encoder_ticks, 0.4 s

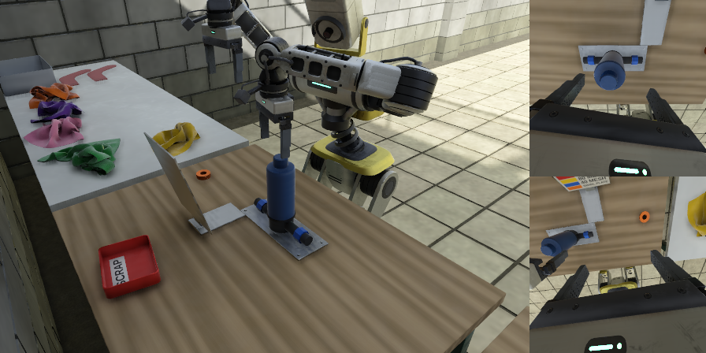R joints 145 23 -113 84 -41 98 -125, 392 -96 368, 0 0 -100, 0 -100 0, 110. L joints 116 35 -92 99 113 -99 -132, 414 124 247, 0 0 -100, -31 -95 0, 110. Torso joints 391. Base. Camera 965 749 644, -55 -66 -51, -76 65 -3
3699,2305,762,3009,1582,3163,623,110,3362,2443,999,3177,3330,925,543,110,391,0,0,2048

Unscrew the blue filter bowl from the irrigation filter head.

3698,2305,762,3008,1582,3164,622,110,3309,2498,954,3253,3268,994,542,110,391,0,0,2048
